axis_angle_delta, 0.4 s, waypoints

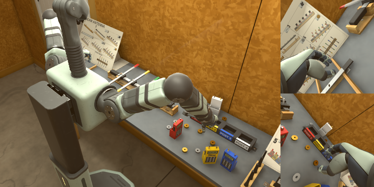R 406 -440 138, 1 0 -100, 100 2 1, 33, tips 13 17 104, 20 62 105, 5 62 105, -8 34 55. L 426 524 84, -1 0 -100, -100 7 1, 20, tips 13 -24 104, 20 -56 105, 5 -56 106, -8 -34 55. Base. Camera -376 -762 1031, 55 53 -65, 68 -73 -2

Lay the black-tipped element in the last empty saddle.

right position: 0.0 0.0 0.0; gripper: 3.3; thumb: 0.0 0.0 0.0; index: 0.0 0.0 0.0; middle: 0.0 0.1 0.0; ring: 0.0 0.0 0.0
left position: -0.2 7.7 -1.0; rotation: -0.11 -0.03 0.99 3.8; gripper: 2.0; thumb: 0.0 0.0 0.0; index: 0.0 -0.1 0.0; middle: 0.0 0.0 0.0; ring: 0.0 0.0 0.0
base: 0.0 0.0 0.0
